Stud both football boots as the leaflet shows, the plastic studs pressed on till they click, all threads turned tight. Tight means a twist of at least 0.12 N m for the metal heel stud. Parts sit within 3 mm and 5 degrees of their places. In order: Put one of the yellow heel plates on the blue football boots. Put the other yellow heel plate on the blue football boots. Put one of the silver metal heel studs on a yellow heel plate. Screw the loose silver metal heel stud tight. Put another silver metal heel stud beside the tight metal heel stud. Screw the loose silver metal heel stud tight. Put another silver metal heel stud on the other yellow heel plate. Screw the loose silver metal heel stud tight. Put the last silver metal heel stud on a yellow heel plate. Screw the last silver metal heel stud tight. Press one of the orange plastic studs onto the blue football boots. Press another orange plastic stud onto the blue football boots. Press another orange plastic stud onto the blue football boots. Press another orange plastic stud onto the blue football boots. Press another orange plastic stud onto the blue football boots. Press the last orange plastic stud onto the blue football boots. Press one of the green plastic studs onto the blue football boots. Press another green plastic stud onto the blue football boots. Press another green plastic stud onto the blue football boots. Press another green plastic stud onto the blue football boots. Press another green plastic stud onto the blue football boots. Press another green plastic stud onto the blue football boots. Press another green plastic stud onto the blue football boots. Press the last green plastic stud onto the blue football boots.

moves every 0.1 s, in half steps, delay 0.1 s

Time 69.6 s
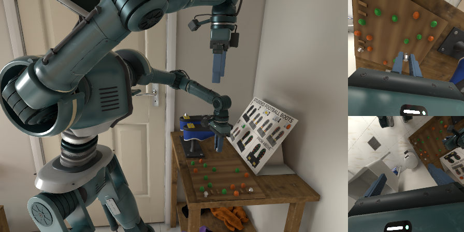C519 R533526415500600500526500596110e486484357 L552619485501600500473500596017e503549541

L466444580500460500500
L465448583500460500500
L464454585499462502500
L464460587501462502500
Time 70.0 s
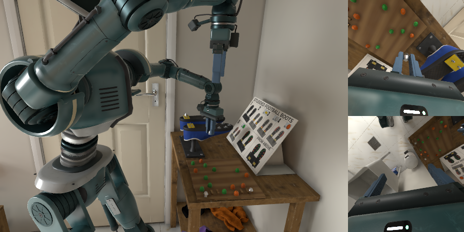C519 R533526415500600500526500596110e486484357 L543604505501600499442501582017e488538552

L466464588502460501500
L462468591500460500500
L462474593500460500500
L462480593500460500500e427466506
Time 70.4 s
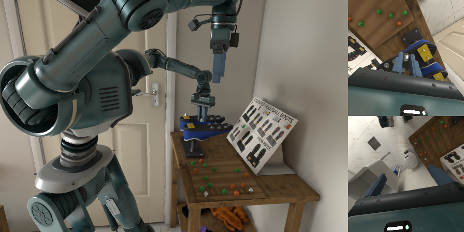C519 R533526415500600500526500596110e486484357 L535597525500600500420500561017e471526557

L461484595500462500500e433472501
L461490597500462500500
L459498594501462502500
L463506589502466501500
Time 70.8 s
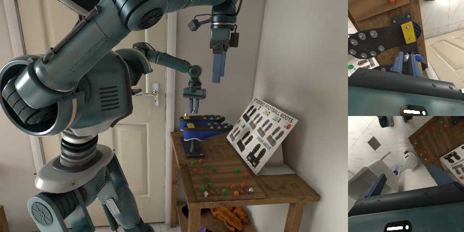C519 R533526415500600500526500596110e487484357 L527594543500600500407501538017e456518557

L468512580500472500500
L476518560500478500500
L485520537500484500500
L493512517
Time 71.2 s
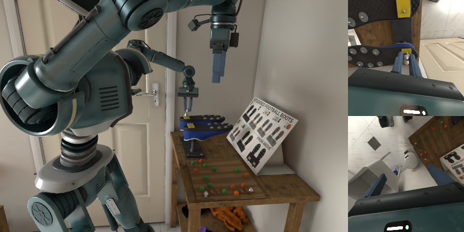C519 R533526415500600500526500596110e487484357 L519597561500600500401500515017e449515556

L498504506
hold
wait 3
L501500498
hold
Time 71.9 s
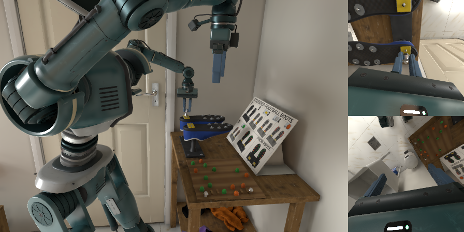C519 R533526415500600500526500596110e487484357 L519598562500600500401500513017e449515556

L501500498
hold
hold
hold
L502512501
